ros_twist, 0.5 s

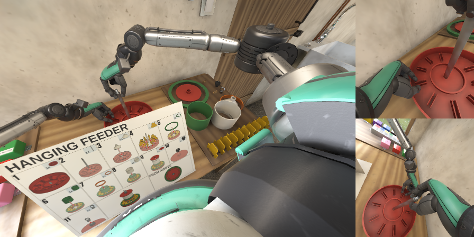R 512 -40 193, 1 3 -100, 49 87 3, 9, tips 15 37 125, 23 62 126, 6 60 126, -10 40 66, -22 39 59. L 568 46 28, -22 -36 -91, -87 48 2, 5, tips 15 -33 125, 16 -61 126, 6 -44 75, -10 -40 66, -22 -39 60. Base. Head -31 50. Camera 89 -40 518, 50 -33 -80, -52 -85 3

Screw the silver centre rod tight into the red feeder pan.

right_twist: {linear: {x: -0.003, y: 0.002, z: 0.001}, angular: {x: 0.01, y: 0.00, z: -0.71}}
right_gripper: {position: 0.000}
right_thumb: {thumb_x: 0.005, thumb_y: 0.038, thumb_z: -0.016}
right_index: {index_x: -0.003, index_y: -0.024, index_z: -0.008}
right_middle: {middle_x: -0.002, middle_y: -0.021, middle_z: -0.009}
right_ring: {ring_x: 0.000, ring_y: 0.000, ring_z: -0.009}
right_little: {little_x: 0.003, little_y: 0.001, little_z: -0.010}
left_twist: {linear: {x: 0.000, y: 0.000, z: 0.000}, angular: {x: 0.00, y: 0.00, z: 0.00}}
left_gripper: {position: 0.004}
left_thumb: {thumb_x: 0.000, thumb_y: 0.000, thumb_z: 0.000}
left_index: {index_x: 0.000, index_y: 0.000, index_z: 0.000}
left_middle: {middle_x: 0.000, middle_y: 0.000, middle_z: 0.000}
left_ring: {ring_x: 0.000, ring_y: 0.000, ring_z: 0.000}
left_little: {little_x: 0.000, little_y: 0.000, little_z: 0.000}
cmd_vel: {linear: {x: 0.000, y: 0.000}, angular: {z: 0.000}}
head: {pan: 0.00, tilt: 0.00}
